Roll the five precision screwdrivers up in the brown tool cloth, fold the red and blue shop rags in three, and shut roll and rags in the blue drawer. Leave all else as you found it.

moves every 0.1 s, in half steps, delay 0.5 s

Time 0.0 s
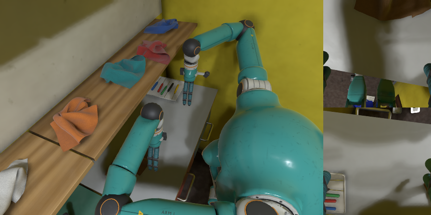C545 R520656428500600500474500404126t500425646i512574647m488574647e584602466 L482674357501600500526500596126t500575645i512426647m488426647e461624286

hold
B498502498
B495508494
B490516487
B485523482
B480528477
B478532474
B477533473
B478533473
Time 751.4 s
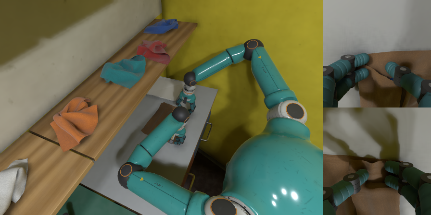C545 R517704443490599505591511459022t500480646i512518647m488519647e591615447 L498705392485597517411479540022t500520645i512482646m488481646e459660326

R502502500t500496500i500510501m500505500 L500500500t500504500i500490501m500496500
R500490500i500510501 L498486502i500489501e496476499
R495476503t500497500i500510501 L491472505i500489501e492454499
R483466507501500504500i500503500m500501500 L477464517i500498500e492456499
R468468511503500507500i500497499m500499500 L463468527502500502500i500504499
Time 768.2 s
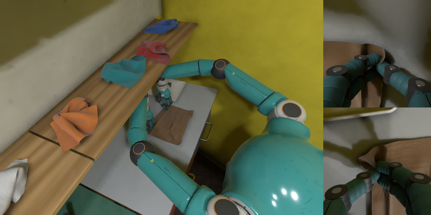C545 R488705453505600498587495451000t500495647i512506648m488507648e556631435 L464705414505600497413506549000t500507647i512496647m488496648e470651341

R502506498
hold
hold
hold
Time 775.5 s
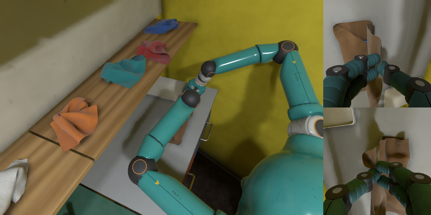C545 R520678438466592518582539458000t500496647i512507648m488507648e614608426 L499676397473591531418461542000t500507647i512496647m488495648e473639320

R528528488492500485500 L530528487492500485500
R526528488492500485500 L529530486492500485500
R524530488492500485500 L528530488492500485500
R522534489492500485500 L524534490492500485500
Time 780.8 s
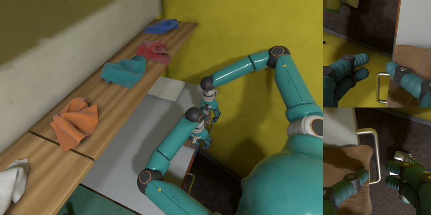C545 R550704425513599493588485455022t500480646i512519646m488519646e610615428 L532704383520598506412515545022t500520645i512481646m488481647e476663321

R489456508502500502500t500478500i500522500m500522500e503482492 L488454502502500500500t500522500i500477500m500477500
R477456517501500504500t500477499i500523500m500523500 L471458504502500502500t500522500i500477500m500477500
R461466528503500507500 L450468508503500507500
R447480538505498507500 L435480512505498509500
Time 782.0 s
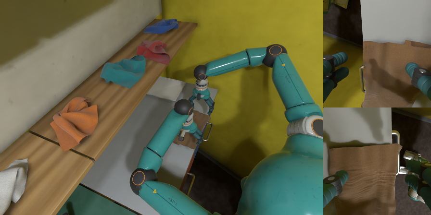C545 R536692435506600497589493455080t500451645i512548647m488547647e604612426 L515692385513599511411507545080t500549645i512452646m488452647e471655317

R500500500
hold
R500502500t500506500i500496500m500496500 L500502500t500499500i500501500
R502506498500502500500i500495500m500495500 L499506504498500502500m500501500
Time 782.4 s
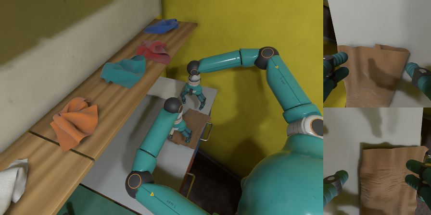C545 R527690442501600499590499456080t500451645i512548647m488548647e597614426 L503690387508599513410501544080t500549645i512452646m488452647e469652314

R504514499500504500500i500495500m500495500 L496512510493502503500
R506520499500506498500t500506500i500495500m500496500 L496518515491506505500
R507526497498508498500t500500501i500499500m500499500 L495524517489508504500
R505528495498508500500t500500501 L493526517489508504500
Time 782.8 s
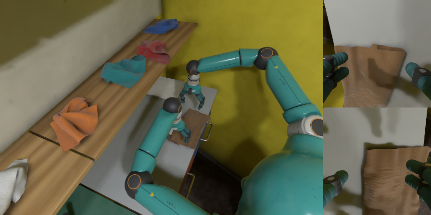C545 R526690442500600500590500456080t500451645i512548647m488548647e597614426 L502690388507599514410500545080t500549645i512452646m488452647e469652314

R507528495500508500500t500499500 L493526517489506504500
R507528497500506498500e496502499 L493526517491506505500
R502528498 L494528515491506505500
R500528500500502500500 L496530510
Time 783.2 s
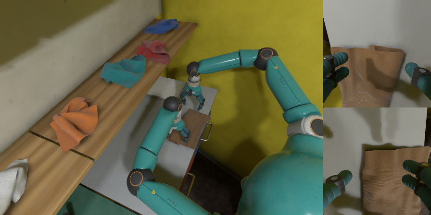C545 R527692442500600500588500453068t500457645i512542646m488542647e597615426 L501692389505599510411500546079t500548645i512453646m488453647e471652317

R502528500 L497532504
R500520500 L500528500
R500514500 L500518500
R500508500 L500510500
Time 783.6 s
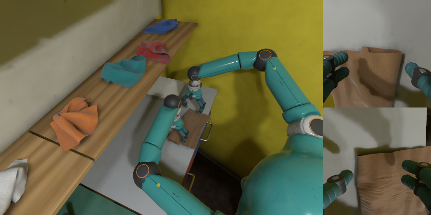C545 R528698441501600500586499449068t500457645i512542646m488542647e597617427 L500698393502600502414501551079t500548645i512453646m488453647e475652322

hold
hold
hold
R500502500 L500502500
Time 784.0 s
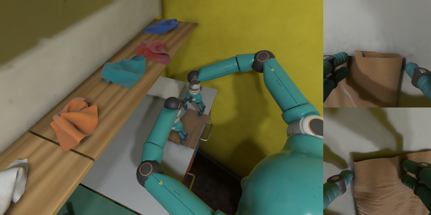C545 R528704441501600499585499448068t500457645i512542646m488542647e596619427 L499704394501600499415502552079t500548645i512453646m488453647e477655324

R500504500 L500504500
hold
hold
hold
Rt500504500i500496500m500496500 Lt500497500i500505500m500504500
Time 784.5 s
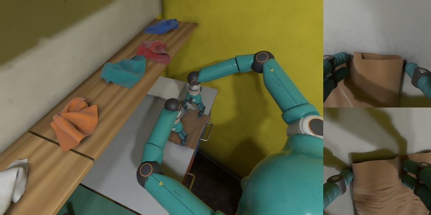C545 R528705441501600500585499448068t500457645i512542646m488542647e596619427 L499705394501600499415502552079t500548645i512453646m488453647e477655324

Rt500505500i500495500m500495500 Lt500496500m500505500
Rt500505500m500495500 Lt500496500i500505500
Rt500505500i500495500m500495500 Lt500497500i500505500m500505500
Rt500505500i500495500m500495500 Lt500496500i500505500m500505500
Rt500505500i500495500m500495500 Lt500495500i500505500m500505500
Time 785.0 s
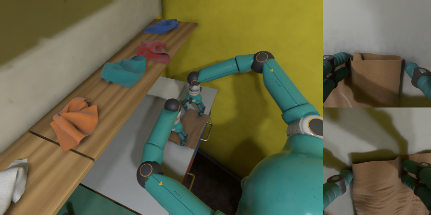C545 R528705441501600500585499448068t500457645i512542646m488542647e596620427 L499706394501600499415502552078t500548645i512453646m488453647e477656323

Rt500505500i500495500m500495500 Lt500495500i500505500m500505500
Rt500505500i500495500m500495500 Lt500495500i500505500m500505500
Rt500505500i500495500m500495500 Lt500495500i500505500m500505500
Rt500505500i500495500m500495500 Lt500495500i500505500m500505500
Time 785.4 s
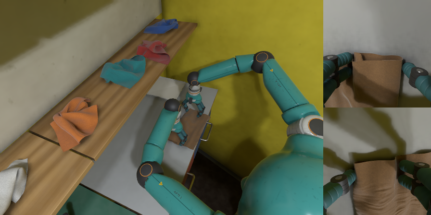C545 R528705441501600499585499448057t500463645i512537646m488537647e596620427 L499706394501600499415502552068t500544645i512459646m488458647e477656323

Rt500505500i500496500m500495500 Lt500495500i500505500m500505500
Rt500505500i500496500m500495500 Lt500495500i500505500m500505500
Rt500505500i500496500m500495500 Lt500495500i500505500m500505500
Rt500505500i500496500m500495500 Lt500495500i500505500m500505500
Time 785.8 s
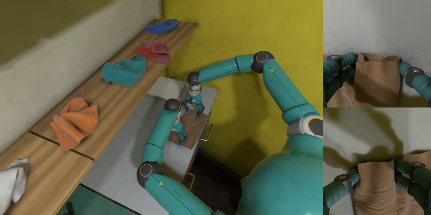C545 R528705441501600500585499448047t500468645i512532646m488532647e596620427 L499706394501600499415502552057t500538645i512465646m488462647e477656323

Rt500505500i500496500m500495500 Lt500495500i500505500m500505500
Rt500505500i500496500m500495500 Lt500495500i500505500m500505500
Rt500505500i500496500m500495500 Lt500495500i500505500m500505500
Rt500505500i500496501m500495500 Lt500495500i500505500m500505500
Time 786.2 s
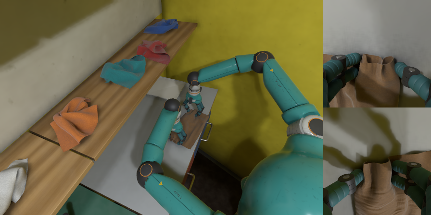C545 R528705441501600500585499448036t500473646i512527646m488526647e596620427 L499706394501600499415502552046t500532645i512471647m488467647e477656323

Rt500506500i500496501m500494500 Lt500495500i500505500m500505500
Rt500506500i500495500m500494500 Lt500495500i500505500m500505500
Rt500506500i500494500m500494500 Lt500495500i500505500m500505500
Rt500506500i500494500m500493500 Lt500495500i500505500m500505500
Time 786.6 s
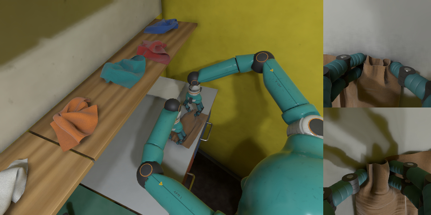C545 R528705441501600500585499448027t500478646i512523646m488522647e596620427 L499706394501600499415502552035t500526645i512476647m488471647e477656323

Rt500506500i500495500 Lt500495500i500505500m500505500
Rt500507499i500494499m500493499 Lt500495500i500505500m500506500
Rt500507499i500494500m500493499 Lt500495500i500505500m500506500
Rt500506499i500495500m500493499 Lt500495500i500505500m500506500
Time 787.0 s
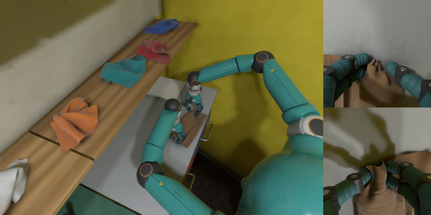C545 R528705441501600500585499448016t500484646i512518647m488517647e596620427 L499706394501600499415502552024t500520646i512482647m488476647e477656323

Rt500506500i500495500 Lt500495500i500505500m500506500
Rt500501499i500493499m500498499 Lt500495500i500505500m500506500
Lt500495500i500505500m500506500
Rt500506497i500496498m500494498 Lt500495500i500506500m500506500
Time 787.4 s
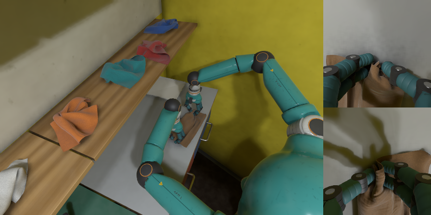C545 R528705441501600500585499448004t500490646i512512647m488511647e596619427 L499706394501600499415502552013t500514646i512488647m488481647e477656323

Rt500511496i500495497m500492497 Lt500494500i500506500m500506500
Rt500514495i500493496m500489496 Lt500494499m500507499
Lt500498499m500508499
Li500504498m500508499
